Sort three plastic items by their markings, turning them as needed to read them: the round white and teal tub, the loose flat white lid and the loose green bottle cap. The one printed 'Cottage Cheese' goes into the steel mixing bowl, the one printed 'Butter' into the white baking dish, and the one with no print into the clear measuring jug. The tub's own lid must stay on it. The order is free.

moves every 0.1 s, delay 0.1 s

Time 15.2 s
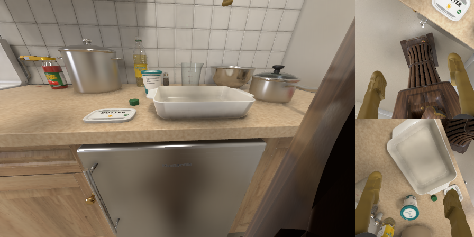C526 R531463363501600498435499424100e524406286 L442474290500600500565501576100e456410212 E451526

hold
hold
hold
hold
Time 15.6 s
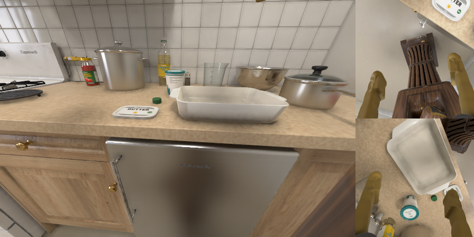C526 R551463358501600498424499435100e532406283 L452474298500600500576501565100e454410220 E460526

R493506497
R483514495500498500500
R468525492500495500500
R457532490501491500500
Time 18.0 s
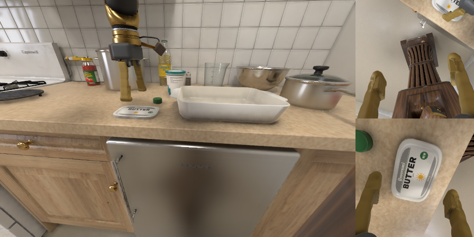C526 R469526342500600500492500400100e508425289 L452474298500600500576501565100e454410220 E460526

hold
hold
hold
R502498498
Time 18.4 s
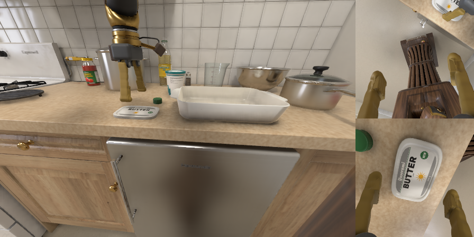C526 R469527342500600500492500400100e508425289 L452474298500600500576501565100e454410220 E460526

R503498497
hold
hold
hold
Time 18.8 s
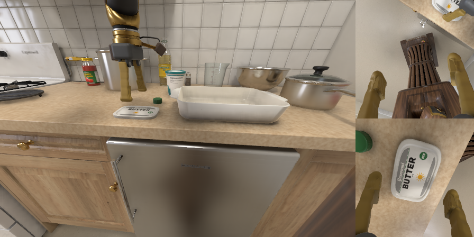C526 R469526341500600500492500400100e508424289 L452474298500600500576501565100e454410220 E460526

hold
R500509499
R500520499501500500500
R500530499
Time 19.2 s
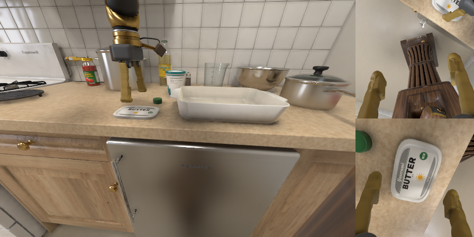C526 R469528341500600500492500400100e508424289 L452474298500600500576501565100e454410220 E460526

R501532499
R501528498
R501521498
R501512498
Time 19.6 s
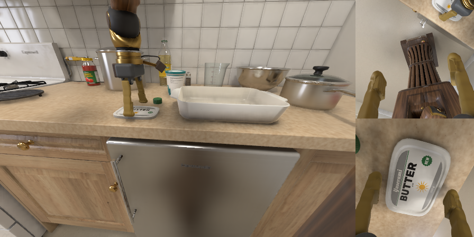C526 R469538341500600500492500400100e505430293 L452474298500600500576501565100e454410220 E460526

hold
hold
R502499499500500500472
hold
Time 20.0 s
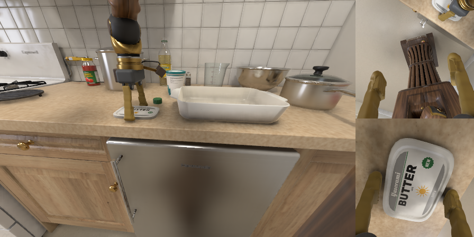C526 R469540341500600500492500400100e504431294 L452474298500600500576501565100e454410220 E460526

R501499499
hold
hold
hold
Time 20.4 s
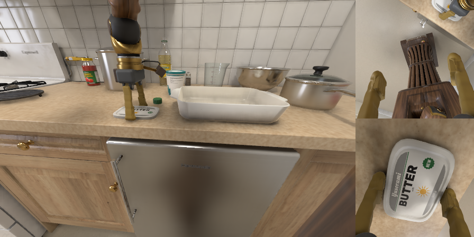C526 R469540341500600500492500400090e504432294 L452474298500600500576501565100e454410220 E460526

R501489499
R503477499
R507460499500498501500
R513448499500496500500
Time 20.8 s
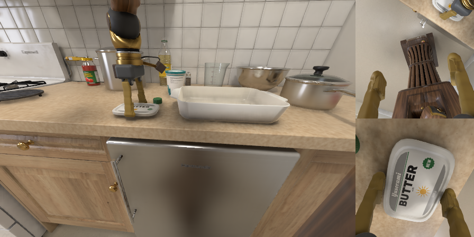C526 R469536342500600500492500400090e505430293 L452474298500600500576501565100e454410220 E460526

R523444501500493500500
R534448503500491500500
R546458505500490500500e528482505
R556469506499489500500e531485509
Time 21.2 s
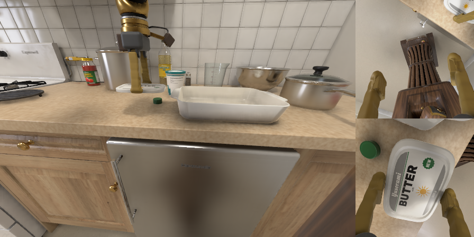C526 R477519343499600501501501400090e514419289 L452474298500600500576501565100e454410220 E460526

R564481507499489499500
R568490507500489499500
R570498507500489499500
R570504507500488499500
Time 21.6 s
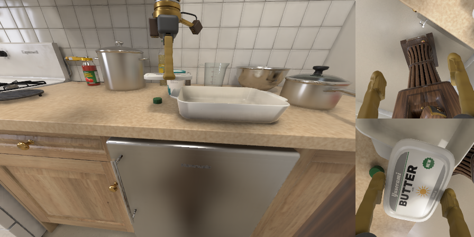C526 R497512345499600500513500401090e528410289 L452474298500600500576500565100e454410220 E460526

R570507507500488499500
R570510507500488499500
R569516507500489499500
R565523507500489500500
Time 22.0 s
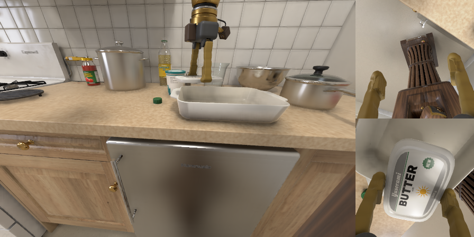C526 R520515348499600500527500404090e544407293 L452474298500600500576500565100e454410220 E460526

R556536506500490499500
R544545504501491499500
R528547502
R515542500501497500500
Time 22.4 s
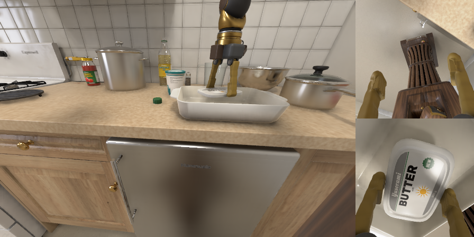C526 R538527351500600500538500407090e556411302 L452474298500600500576500565100e454410220 E460526

R507531499
R504521499
R502511499
hold
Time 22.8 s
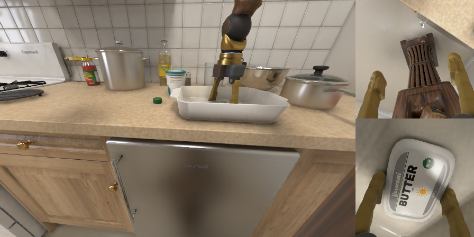C526 R540538351500600500539500408090e556417309 L452474298500600500576501565100e454410220 E460526

hold
hold
R501499499500500500510
hold
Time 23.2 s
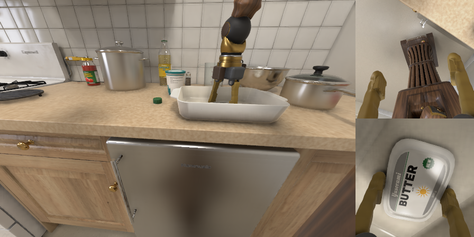C526 R540539351499600500539500408090e556418310 L452474298500600500576501565100e454410220 E460526

hold
hold
hold
hold
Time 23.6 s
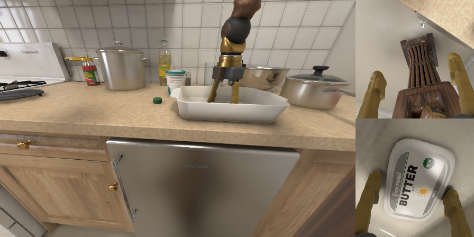C526 R540539351499600500539500408100e556418310 L452474298500600500576501565100e454410220 E460526

R501490499
R500480499500500500460e489498497
R495470500500499500500e487493492 L501499498
R487466502e484494491
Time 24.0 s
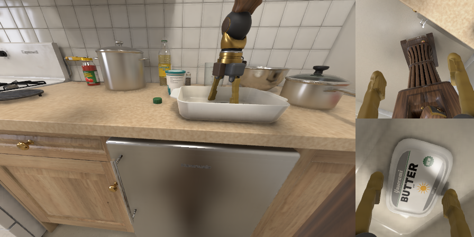C526 R540535351499600500539500408088e556417309 L452474298500600500576501565100e454410220 E460526

R472465508500497500500e478498495
R457467513500496500500e470504500
R445473516500495499500e462511507
R438479517500494500500e457517512
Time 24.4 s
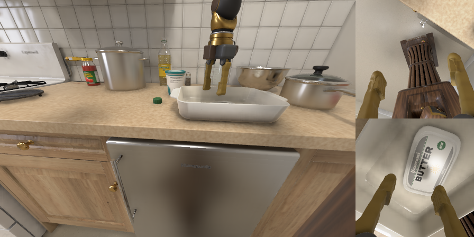C526 R529524354500600500542500409060e552412303 L452474298500600500576501565100e454410220 E460526

R435485517500494500500e454524516
R434489518500494500500
R434492517500494500500
R434494518500494501500
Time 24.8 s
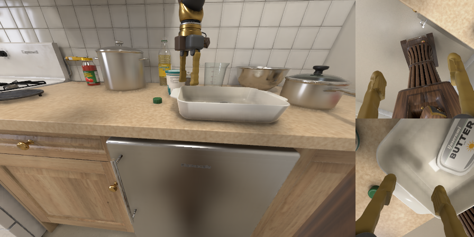C526 R508519361501600500548499412060e540415304 L452474298499600500576501565100e454410220 E460526

R436499517501494501500
R442506515501495501500
R457514510
R473518506
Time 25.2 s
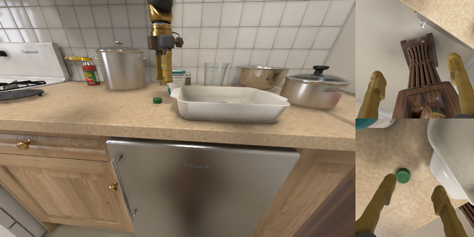C526 R486519367501600500554499416060e528424308 L452474298499600500576501565100e454410220 E460526

R489514502
hold
hold
hold
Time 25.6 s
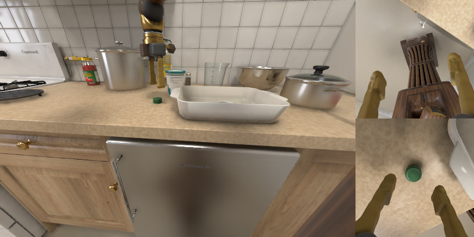C526 R481523368500600500554500416060e523430310 L452473298500600500576501565100e454410220 E460526

hold
R502510500
R501520500
R501530500
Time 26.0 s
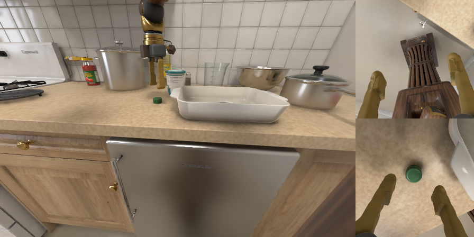C526 R482525368500600500554500416060e523430311 L452473298500600500576501565100e454410220 E460526

R501531499
R502527499
R502521498
R502512498
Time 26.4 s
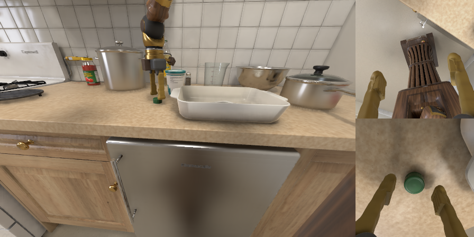C526 R481535368500600500554500416060e521436313 L452474298500600500576501565100e454410220 E460526

hold
hold
R501499498500500500460
hold
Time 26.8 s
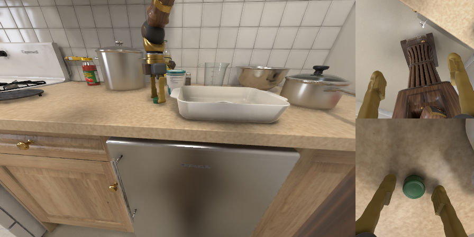C526 R481537368500600500554500416060e521437314 L452473298500600500576501565100e454410220 E460526

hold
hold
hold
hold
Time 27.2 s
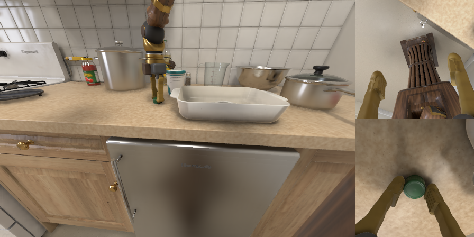C526 R481537368500600500554500416035e521438314 L452473298500600500576501565100e454410220 E460526

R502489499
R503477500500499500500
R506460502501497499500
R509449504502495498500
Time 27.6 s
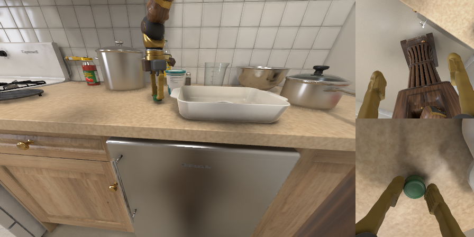C526 R482533369500600500555500416036e521436314 L452474298500600500576501565100e454410220 E460526

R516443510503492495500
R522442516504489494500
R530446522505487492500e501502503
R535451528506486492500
